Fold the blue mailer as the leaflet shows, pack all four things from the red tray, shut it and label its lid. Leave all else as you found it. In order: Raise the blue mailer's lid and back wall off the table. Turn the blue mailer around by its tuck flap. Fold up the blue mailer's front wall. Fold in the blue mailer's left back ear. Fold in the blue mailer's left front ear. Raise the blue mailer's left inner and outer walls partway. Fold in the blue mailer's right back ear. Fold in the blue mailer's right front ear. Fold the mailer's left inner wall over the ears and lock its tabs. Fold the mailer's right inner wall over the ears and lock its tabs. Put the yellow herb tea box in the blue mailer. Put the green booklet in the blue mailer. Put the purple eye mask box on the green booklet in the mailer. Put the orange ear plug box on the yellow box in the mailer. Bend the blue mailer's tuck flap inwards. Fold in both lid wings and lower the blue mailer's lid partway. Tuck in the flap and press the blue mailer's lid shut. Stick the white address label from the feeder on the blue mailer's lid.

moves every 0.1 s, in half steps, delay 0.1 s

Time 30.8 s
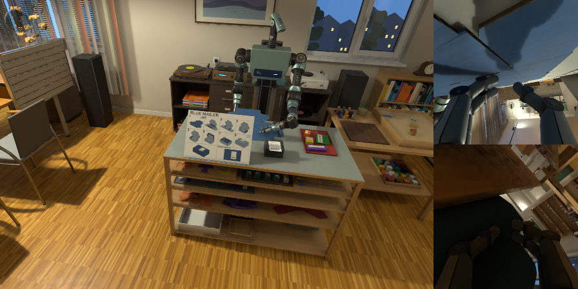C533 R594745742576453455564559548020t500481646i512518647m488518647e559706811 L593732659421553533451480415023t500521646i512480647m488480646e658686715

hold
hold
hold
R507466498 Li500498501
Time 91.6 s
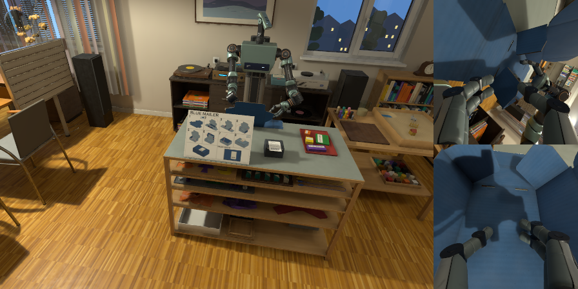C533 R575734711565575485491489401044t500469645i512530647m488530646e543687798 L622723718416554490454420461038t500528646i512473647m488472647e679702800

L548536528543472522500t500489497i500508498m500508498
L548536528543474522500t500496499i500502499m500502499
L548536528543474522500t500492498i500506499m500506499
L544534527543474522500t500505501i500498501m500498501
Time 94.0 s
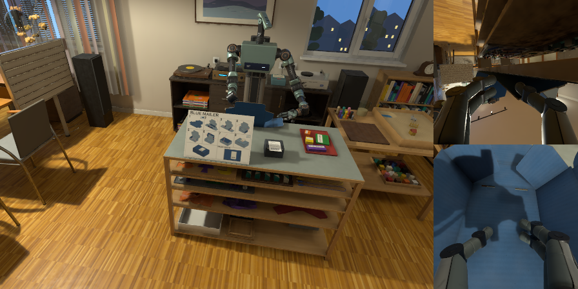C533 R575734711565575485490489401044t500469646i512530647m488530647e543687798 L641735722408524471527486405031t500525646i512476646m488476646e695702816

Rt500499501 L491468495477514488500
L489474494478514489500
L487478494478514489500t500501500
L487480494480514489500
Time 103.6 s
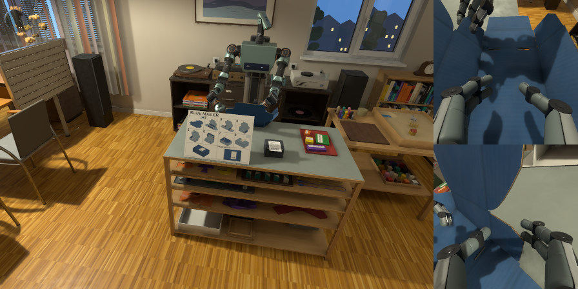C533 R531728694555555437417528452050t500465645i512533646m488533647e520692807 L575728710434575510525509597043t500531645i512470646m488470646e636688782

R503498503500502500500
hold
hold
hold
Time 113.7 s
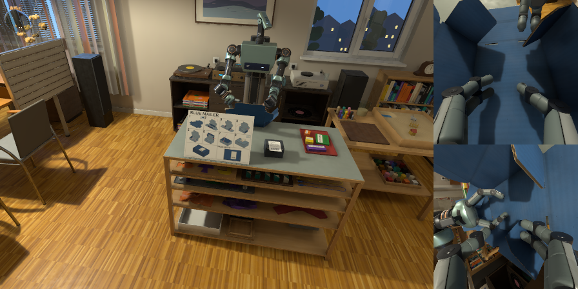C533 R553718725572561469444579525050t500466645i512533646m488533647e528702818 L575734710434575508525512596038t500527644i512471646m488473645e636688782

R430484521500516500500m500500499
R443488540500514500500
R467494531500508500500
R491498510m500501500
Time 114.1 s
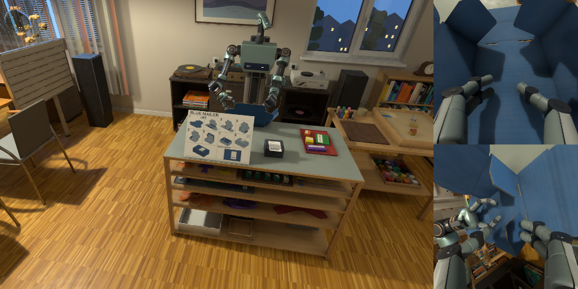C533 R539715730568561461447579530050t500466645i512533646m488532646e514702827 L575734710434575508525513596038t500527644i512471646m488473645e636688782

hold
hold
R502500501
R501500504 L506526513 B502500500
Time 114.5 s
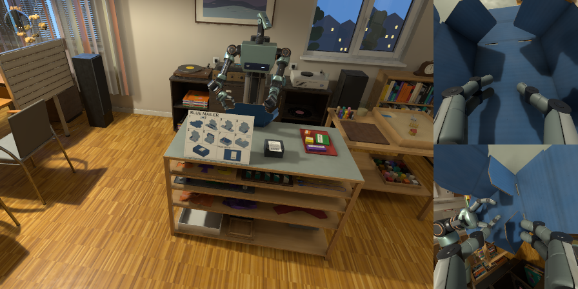C533 R539715730569561461447579530050t500466645i512533646m488533647e514702827 L575734710434575508525513596038t500527644i512471646m488473645e636687782

R503500511 L506526519 B506500500
R503500516 L507526525 B509500500
R505502516 L508526528 B511500500
R504502514 L507526525 B510500500
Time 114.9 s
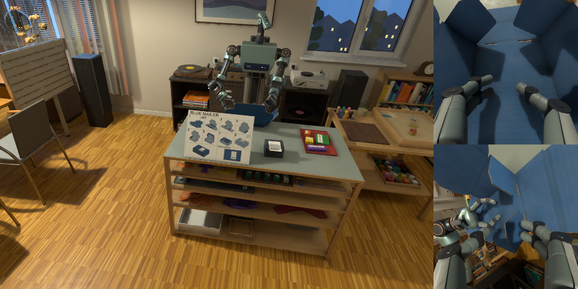C533 R539715730568561461447579530050t500466645i512533646m488533647e513703827 L575734710434575508525513596037t500527644i512471646m488472645e636690782

R503500511 L506526519 B507500500
hold
hold
hold
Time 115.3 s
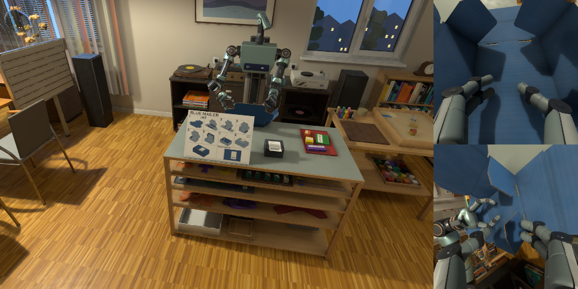C533 R539715730569561461447579530050t500466645i512533646m488533647e512704827 L574734710434575508525512596038t500528644i512471646m488473645e635692782

hold
R501500498
hold
hold
R496506494480484508500t500495500i500505500m500506500 L501500498500500500500
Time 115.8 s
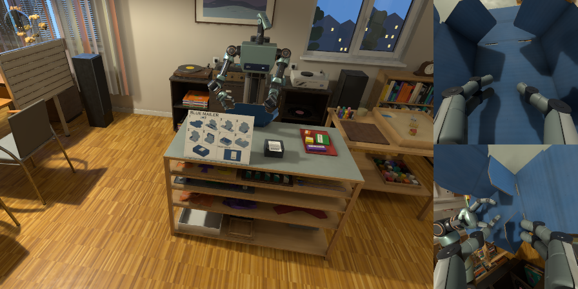C533 R539715730569561461447579530050t500466645i512533646m488533647e512704827 L575734710434575508525512596038t500527644i512471646m488473645e635692782

R490512491462468515500t500486500i500514500m500514500
R486510491455462517500t500479500i500522500m500522500
R484502493452462518500t500475500i500526500m500526500
R481500494450462517500t500472500i500528500m500525500
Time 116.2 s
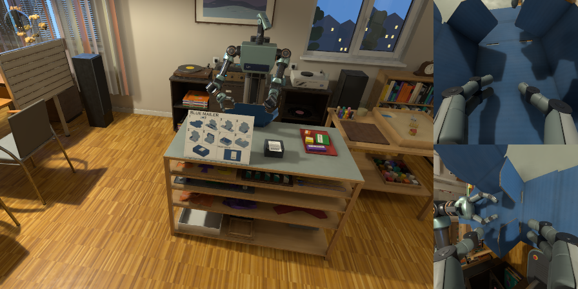C533 R536717728572557461435575490089t500446646i512553647m488553647e510703827 L574734710434575508525513596041t500530645i512471646m488472646e635692782

R482500492452462518500t500479500i500521500m500521500
R482502490454462519500t500488500m500513499
R484506491452460518500t500495499
R488512492452460518500t500499500
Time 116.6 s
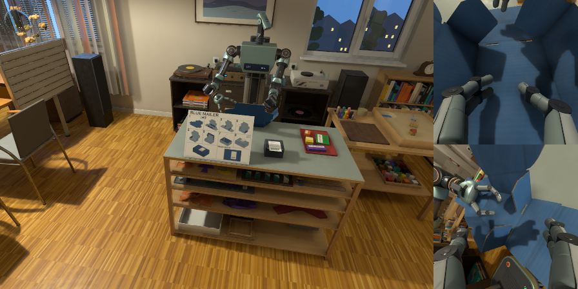C533 R532718726575554462434559452126t500426646i512574647m488573647e508701825 L574734710434574508525513596041t500530645i512471646m488471646e635692782

R492518491452462518500
R501526492452462518500
R508538490452462518500
R518554491451460520500
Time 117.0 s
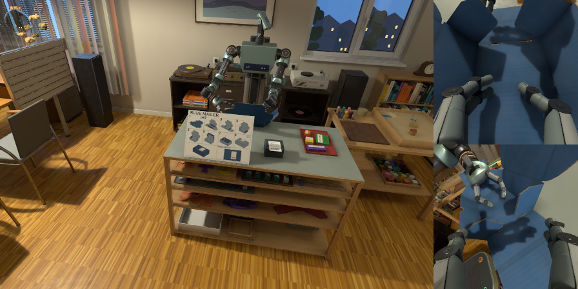C533 R531723724579550466448527419126t500425646i512574647m488574646e508699821 L574734710434575508525513596041t500530645i512471646m488471646e635692782

R524558491456464519500
R518538495471478512500
R506512500
L503502505
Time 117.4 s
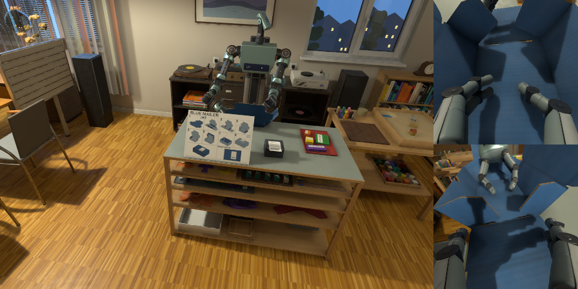C533 R535732722581550470465500406126t500425646i512574647m488574646e512698816 L574734710434574508525513596041t500530645i512471646m488471646e635692782

hold
hold
hold
R501498503
R501496504
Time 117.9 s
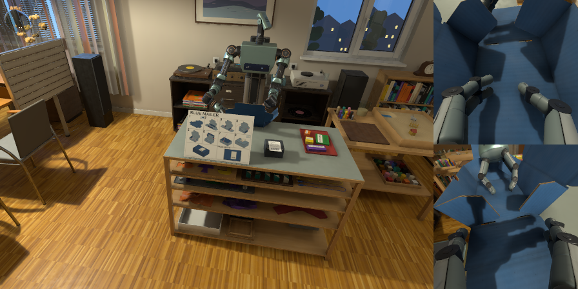C533 R534733722581550469465500406126t500425646i512574647m488574646e512698816 L574734710434574508525513596041t500530645i512471646m488471646e635692782

hold
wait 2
Rt500498499i500502499m500502499
Rt500491495i500509495m500509496
Rt500482488i500519489m500519490
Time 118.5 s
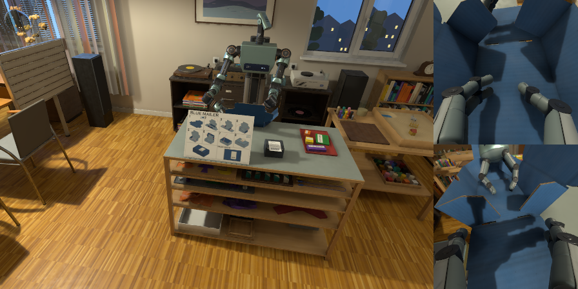C533 R534732723581550469465500406126t500423645i512576646m488576645e512699816 L574734710434574508525513596041t500530645i512471646m488471646e635692782

Rt500477483i500524485m500524485
Rt500480484i500521486m500520486
Rt500488489m500512490
Rt500495495
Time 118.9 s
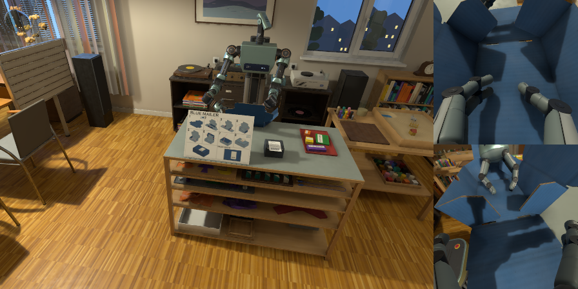C533 R534732723581550469465500406126t500401629i512599632m488598632e512699816 L574734710434574508525513596041t500530645i512471646m488471646e635692782

Ri500502498
hold
R513506498
R537518491
R548518488
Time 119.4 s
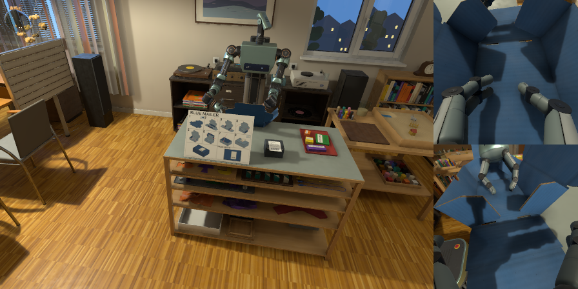C533 R535733723581550469465500406126t500398626i512602629m488601630e513699816 L574734710434574508525513596041t500530645i512471646m488471646e635692782

R545508490500498500500
R535502484500494500500
R517498474500492500500
R511498474500488500500
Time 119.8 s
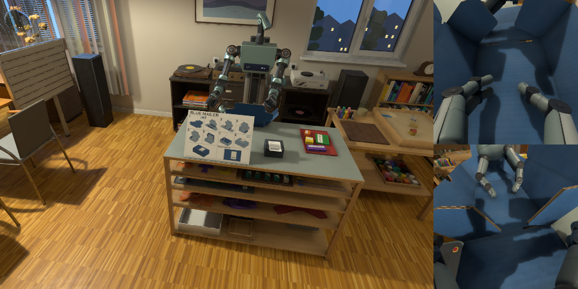C533 R545736719582550472468500405126t500398626i512603629m488601630e519697810 L574734710434574508525513596041t500530645i512471646m488471646e635692782

R514498483499482502500
R515498494499482502500
R509498505500490500500
R505496510500494500500
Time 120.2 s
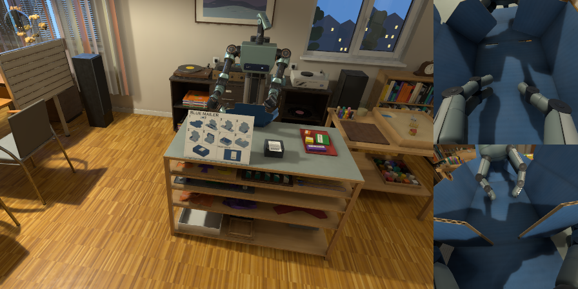C533 R547736716584550481478500403126t500398625i512603628m488601630e520692802 L574734710434574508525513596041t500529645i512471646m488471646e635692782

R503496511i500498502
R502496507500496500500i500497502
Ri500496503
Ri500495503
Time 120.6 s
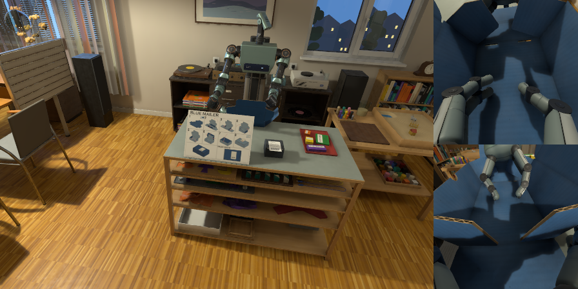C533 R547735717585550483481500402126t500398625i512605626m488601630e520692802 L574734710434575508525512596041t500530645i512471646m488471646e635693782

hold
Ri500498501
hold
Rt500508507i500499500m500491505
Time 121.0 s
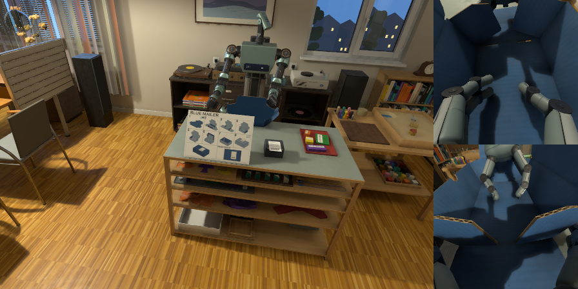C533 R547735717585550483481500402126t500398625i512599631m488601630e520692802 L574734710434575508526512596042t500531645i512471646m488471646e635692782

R503498505t500512511i500501500m500487509
Rt500512510m500487508
R501498504t500500499m500489508
Rt500500499i500499500m500497501
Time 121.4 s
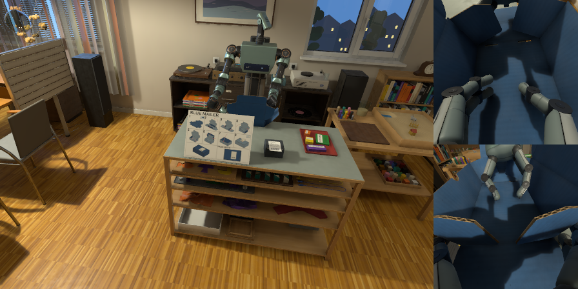C533 R547735718585550484481500402126t500406633i512602629m488590637e520692802 L574734710434575508525512596042t500530645i512471646m488471646e635692782

R501498503t500510506i500494504m500492504
Rt500510507i500496503m500493503
Rt500507505i500498502m500495503
Rt500503502m500494503
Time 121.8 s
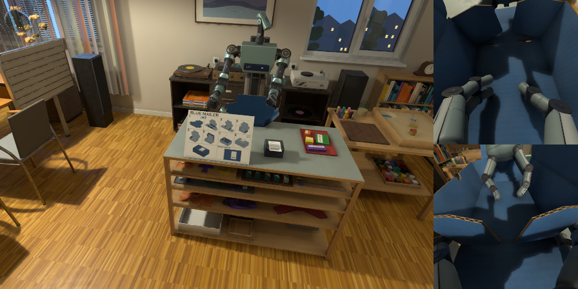C533 R547735718585550484481500402126t500410635i512599631m488588638e520692803 L574734710434575508525512596042t500530645i512471646m488471646e635692782

hold
Rt500503502i500498502m500493504
Ri500497502m500492504 L501498503
Rt500505503 L501488503t500501500i500498500m500498500
Ri500497502m500491504 L501476503t500502500i500497500m500497500
Rt500506504i500497502m500491504 L501462503t500503500
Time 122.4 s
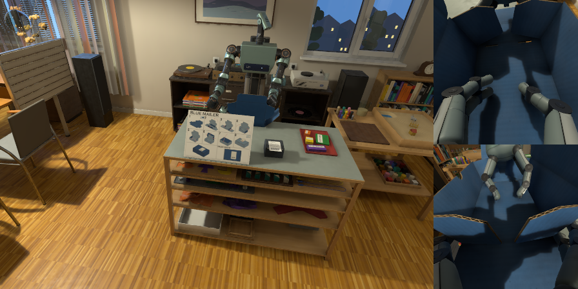C533 R547735718585550484481500402126t500409635i512598632m488587638e520692803 L574733710434575508525512596042t500531645i512471646m488471647e635693782

Rt500507504 L503452505511494504500
Rt500508505i500497503m500490505 L508440509533480509500
Ri500496503m500489505 L521432507551468512500
Rt500508505m500488506 L537430502555462512500
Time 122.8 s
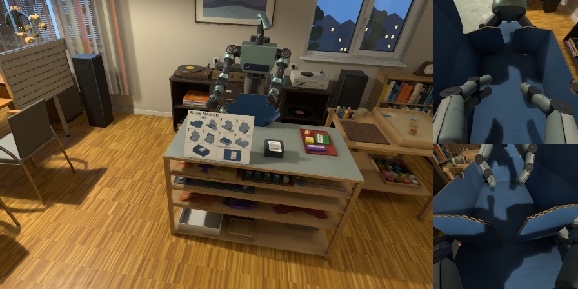C533 R547735718585550484481500402126t500411636i512597632m488586639e520692803 L575723711431572511518502598047t500533645i512468646m488468647e636692781

Rt500509504i500495503m500487506 L555434493556462510500
Rt500510505i500495503m500486506 L572438486554462507500
Rt500510505i500495503m500485506 L584446481551462504500
Rt500510505i500495503m500484507 L590452481546464502500
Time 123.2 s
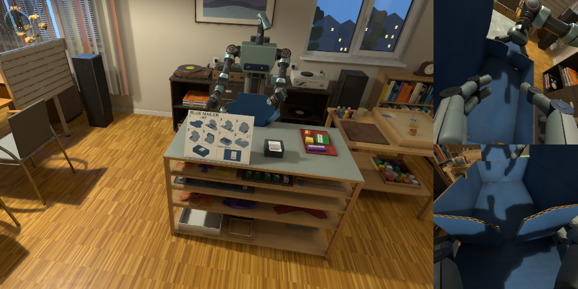C533 R547735718585550484481500402126t500413637i512595634m488585640e520692803 L586709709422560517492463592047t500533645i512468646m488468647e646690776

Rt500511505i500495503m500483507 L593460480542464501500
Rt500512506i500495503m500483507 L593466480538464500500
Ri500495503m500482507 L597470481537462502500
Rt500513507i500494504m500481508 L597474485539462502500
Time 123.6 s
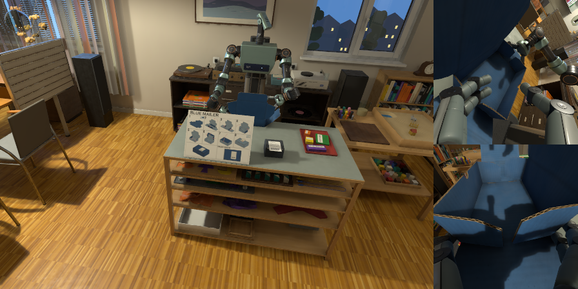C533 R547735718585550484481500402126t500413637i512593635m488584640e520692803 L605700705417555513469436571047t500533645i512468646m488468647e662689773

Rt500514507m500480508 L600480489541460503500
Rt500515507i500493504m500479508 L599486494543456503500
Rt500517507i500493504m500477508 L592498501547454505500
L582510508551454506500
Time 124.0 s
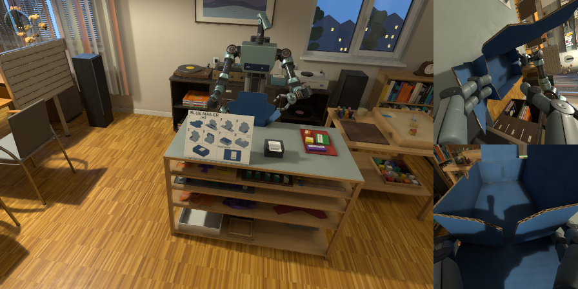C533 R547735718585550483481500402126t500414638i512591636m488583641e520692803 L629696702413550501453417530047t500533645i512468646m488468647e684688779

Rt500520508i500491504m500473509 L562522516552456508500
Rt500520509m500472510 L543534524551456510500
Rt500520508i500490505 L527546532555458512500
Rt500523509i500487506m500475508 L512556540556462514500
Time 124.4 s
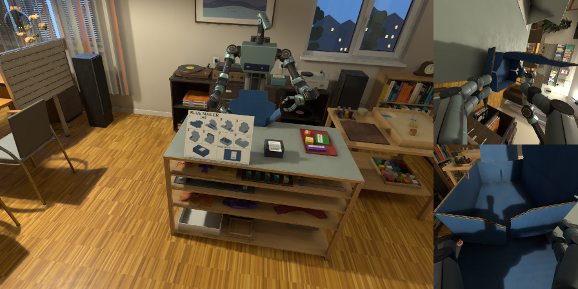C533 R547734718585550483481499402126t500417640i512589637m488577644e520692803 L642701705411545490457412481047t500533645i512468646m488468647e697691791

R501504503i500486506m500474508 L497564547558466517500
Rt500525509i500485507m500472508 L486568556557468519500
Ri500486506m500473507 L477572564559468519500
Rt500522509i500487506m500474507 L471570569558470521500
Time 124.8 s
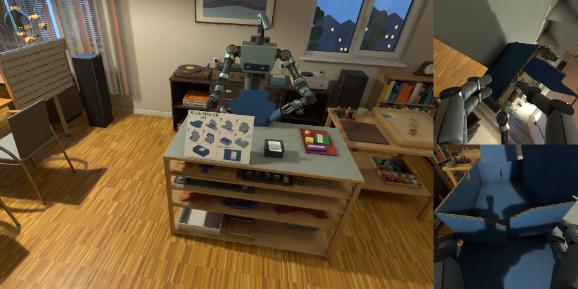C533 R547734718585550483481499402126t500417641i512588637m488577645e520692803 L641714714409540486475423441047t500533645i512468646m488468647e700695802

Rt500520508i500488505m500476507 L474556559547478517500
Rt500518507i500490504m500478506 L483532532525490508500t500496500
Rt500515506i500492504m500480506 L496504507
Rt500513506i500493504m500481506
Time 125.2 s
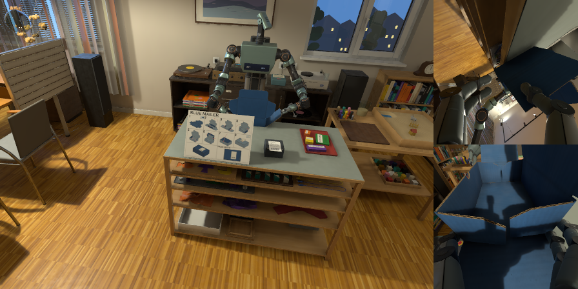C533 R547734718585550483481499402126t500417641i512588637m488577645e520692803 L637725725407534483495445417048t500534645i512468646m488468647e700699814

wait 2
Rt500513505i500493503m500482505
Rt500512505i500494503m500483506 L498498499
hold
Rt500514506i500493504m500482506 L497498501
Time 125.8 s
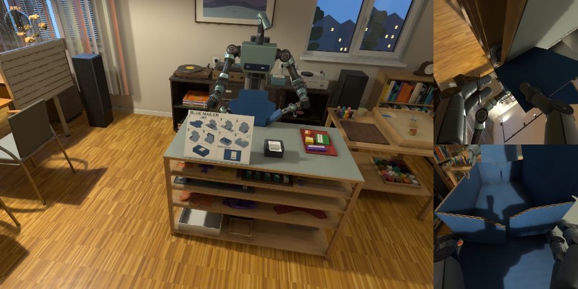C533 R547734718585550483481499402126t500417640i512588637m488576645e520692803 L637725725408534483495444417047t500533645i512468646m488468647e700699814

Ri500492504m500481506
hold
Rt500513506i500493504 L500498500500498500500t500497500i500503500m500503500
L506494496507492504500t500496500i500505500m500505500
L509490490513486506500t500496500
